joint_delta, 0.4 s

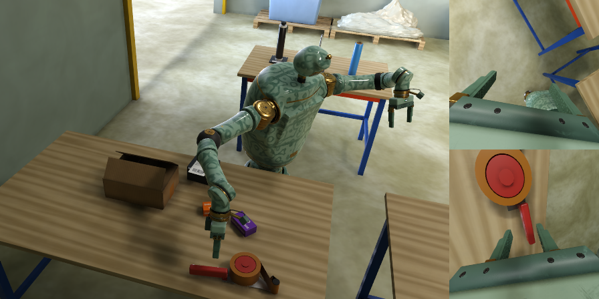R joints 78 93 -66 65 110 -85 -43, 406 -764 108, 18 -23 -96, 63 -72 29, 50. L joints 99 63 -55 117 136 -128 82, 507 299 253, 30 -9 -95, -26 -97 1, 110. Torso joints 197. Base. Camera 1047 -1415 1149, -57 59 -57, 70 72 5

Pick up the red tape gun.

R495483498486492510499500 L500499500499500500500500 B500500500
